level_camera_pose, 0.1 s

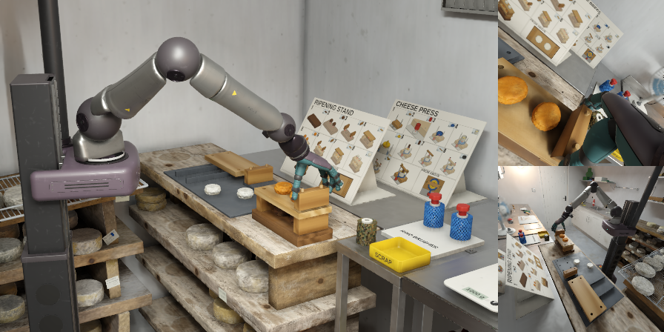R 174 623 1749, 3 100 2, 84 -4 54, 96, tips 18 -12 123, 22 100 125, 4 98 125, -12 114 117, -28 111 98. Base. Camera 768, 0 30 95, 100 0 0
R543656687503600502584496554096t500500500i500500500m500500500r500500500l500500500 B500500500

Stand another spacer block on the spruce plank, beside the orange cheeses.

R543657687503600502584496554081t498515502i500487502m500484499l500501499
